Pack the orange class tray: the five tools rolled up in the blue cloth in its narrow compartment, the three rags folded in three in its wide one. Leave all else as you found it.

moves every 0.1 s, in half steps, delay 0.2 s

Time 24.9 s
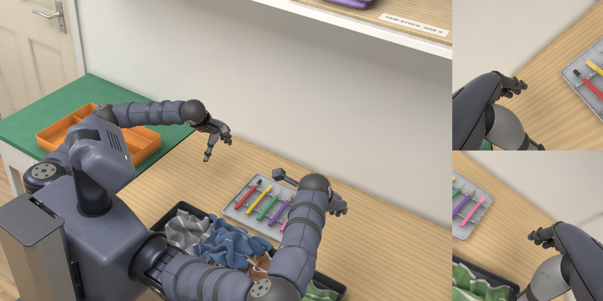C538 R571731474500600500561500579096t515488623i521606624m504606625r487607622l472604602e531682378 L506752570500600500439500421096t515512623i521394624m504394625r487393622l472396602e418729575

hold
L477494506498500501500
L445484516497498502500
L423478521497496502500
L418476522497496502500
L420476521495498503500
L420478521495498503500
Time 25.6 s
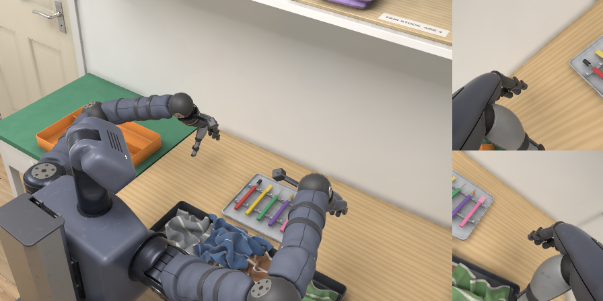C538 R571731474500600500561500579096t515488623i521606624m504606625r487607622l472604602e531682378 L494748573499600498441498419096t515512623i521394624m504394625r487393622l472396602e410729577

L421478523495496503500e429488503
L419478524495496503500
L418476522495498503500
L420476521495498503500
L421476523495496503500
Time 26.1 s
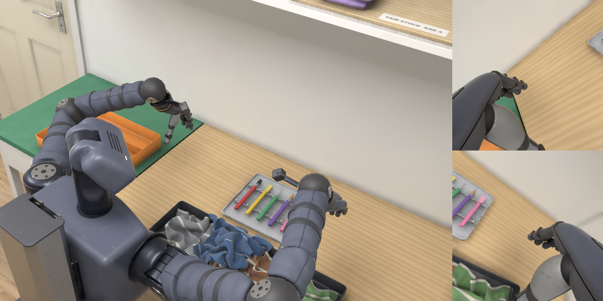C538 R571731474500600500561500579096t515488623i521606624m504606625r487607622l472604602e531683378 L472742579497600494443493418096t515512623i521394624m504394625r487393622l472396602e390727578

L421476523
L421478523498496504500
L420478521496496505500
L420476521495496503500
L421476523495498503500
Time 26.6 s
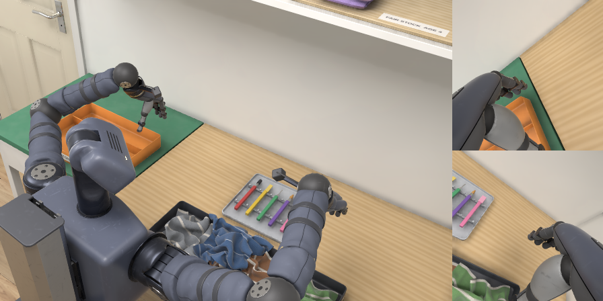C538 R571731474500600500561500579096t515488623i521606624m504606625r487607622l472604602e531683378 L450736585494599490446489416096t515512623i521394624m504394625r487393622l472396602e372726575

L419478524495498503500e441492475
L418478522495496503500e442490472
L420476521497496502500
L421476523497496502500
L421478523495496503500
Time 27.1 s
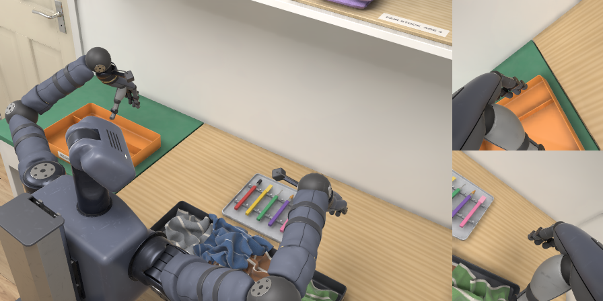C538 R571731474500600500561500579096t515488623i521606624m504606625r487607622l472604602e531682378 L428730590492599486449484416096t515512623i521394624m504394625r487393622l472396602e355724569

L421478523495498503500
L420478521495498503500
L420476521498496504500
L420476521498496504500
L421476523495496503500e479492480
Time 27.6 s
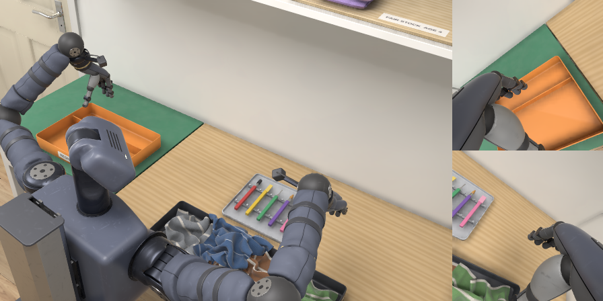C538 R571731474500600500561500579096t515488623i521606624m504606625r487607622l472604602e531682378 L406724596490598481452479415096t515512623i521394624m504394625r487393622l472396602e344724562

L427480521e477486477
L439484517497498502500e480482478
L449486513e485480481
L461488510499498503500e488486486
L480494506
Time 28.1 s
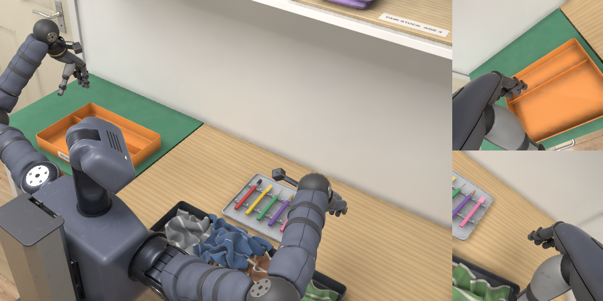C538 R571731474500600500561500579096t515488623i521606624m504606625r487607622l472604602e531682378 L386718601489597477455475415096t515512623i521394624m504394625r487393622l472396602e338721556

hold
hold
hold
hold
hold
L502498499
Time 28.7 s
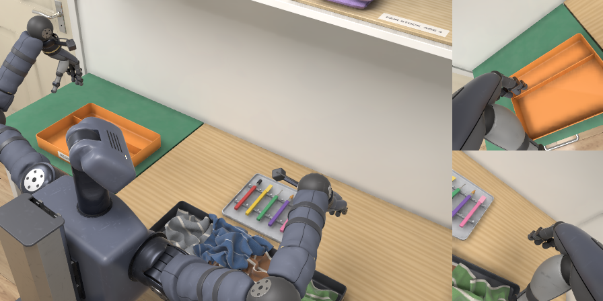C538 R571731474500600500561500579096t515488623i521606624m504606625r487607622l472604602e531682378 L383717603488597477456474414096t515512623i521394624m504394625r487393622l472396602e336720554

hold
L502498499
hold
hold
R494500499498496501500 L529504478500506500500
R488502501498492501500 L557510456500512500500
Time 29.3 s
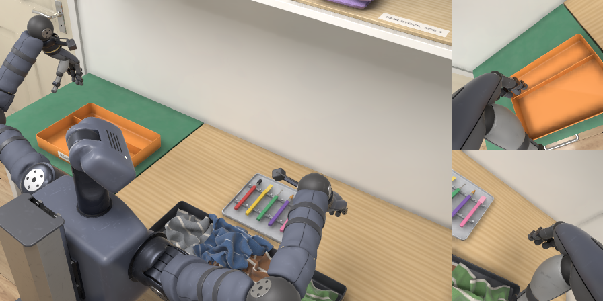C538 R571731474500600500561500579096t515488623i521606624m504606625r487607622l472604602e531682378 L383717602488597477456474414096t515512623i521394624m504394625r487393622l472396602e337719554

R487502499498490501500 L568512446502514499500
R487504499497488502500 L568512446501514497500
R486502500496488501500 L566512448501514497500
R486502500496490501500 L567514449501514497500
R486502500497490502500 L567512449501514497500e510488508
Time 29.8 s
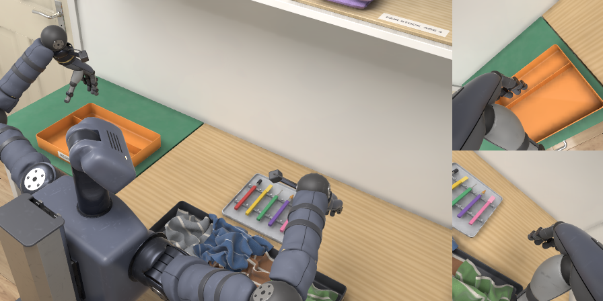C538 R568731474499600498554503584096t515488623i521606624m504606625r487607622l472604602e532684377 L398719591486597480446476419096t515512623i521394624m504394625r487393622l472396602e337719555

R487502499497490502500 L566512448499514498500e513480508
R487504499497490502500 L566510448502514499500e519482514
R486504500497488502500 L566512448502514499500e524484517
R487504502497488502500 L567514449501514497500
R488502501497490502500 L567512449501514497500
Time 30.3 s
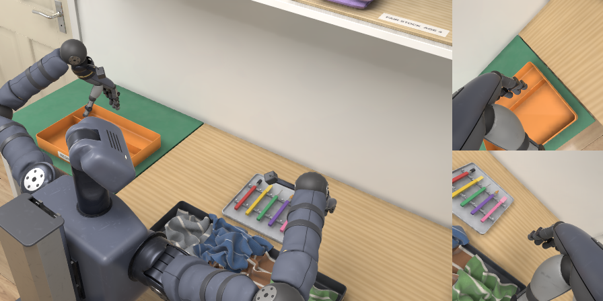C538 R564732473498600494545506589096t515488623i521606624m504606625r487607622l472604602e533685377 L416723577485597483435477427096t515512623i521394624m504394625r487393622l472396602e341716558

R487502499498490501500 L566512448501514497500
R486502500497490499500 L568512446499514498500
R486502500496490501500 L568512446499514498500
R487504499497490502500 L567512449502514499500e550470519
R487504499497490502500 L565512450502514499500e552466515
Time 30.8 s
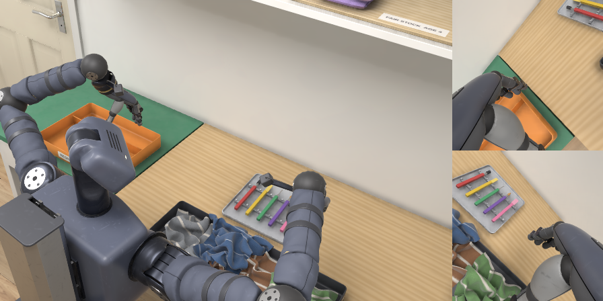C538 R560733473498600491536509593096t515488623i521606624m504606625r487607622l472604602e535687378 L435726562484598486426478436096t515512623i521394624m504394625r487393622l472396602e351710564

R487502499497488502500 L566512448501514497500
R486502500497488502500 L566512448501514497500
R486502500497490502500 L567512449501514497500
R486502500497490502500 L566512448501514497500
R487502499498490501500 L566512448501514497500
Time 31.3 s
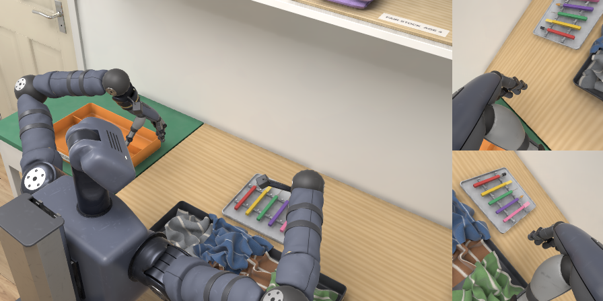C538 R556734473497599487526513596096t515488623i521606624m504606625r487607622l472604602e536688378 L453730549483598489418480447096t515512623i521394624m504394625r487393622l472396602e367702569

R487502499498490501500 L566512448502514499500
R486502500497490502500 L566512448502514499500e578476500
R487504502496490501500 L567512449501514497500e577478496
R488502501496490501500 L560512454501512497500e571484495
R492500498 L536508471e545492496
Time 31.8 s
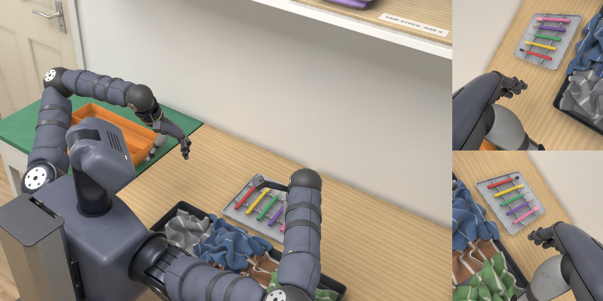C538 R553734473497599484517516597096t515488623i521606624m504606625r487607622l472604602e537689379 L471733534483598493411482458096t515512623i521394624m504394625r487393622l472396602e388696571

L512502489e513498498
hold
hold
hold
hold
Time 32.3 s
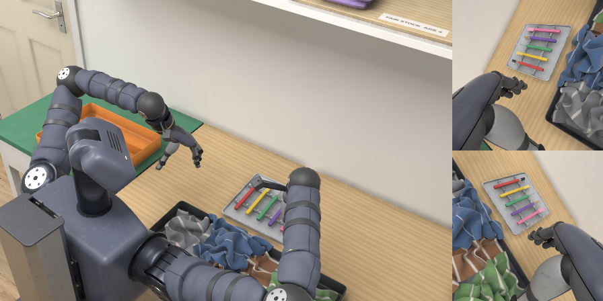C538 R551734473498598483513518598096t515488623i521606624m504606625r487607622l472604602e538689380 L478734529484598494409483462096t515512623i521394624m504394625r487393622l472396602e398694570

hold
R498500501 L498500501
hold
hold
hold
